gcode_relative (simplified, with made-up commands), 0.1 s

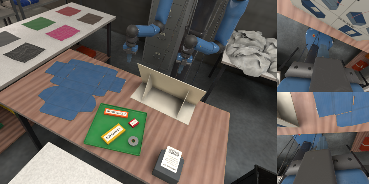R 441 -231 142, 0 0 -100, 34 -94 0, 0. L 324 113 176, 0 0 -100, 43 -90 0, 0. Base. Camera 1283 378 863, -61 -36 -70, -60 79 12

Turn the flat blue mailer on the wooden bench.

M100 (base) 15.1 -18.0 -1.3
